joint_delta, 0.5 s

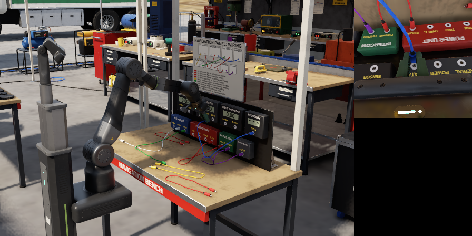R joints -4 33 72 -3 44 5, 707 -33 200, 52 0 -85, 0 100 0, 12. Torso joints 339. Base. Camera -794 -1802 878, 57 77 -28, 81 -59 0

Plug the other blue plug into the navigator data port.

R501523462501515498488 B500500500
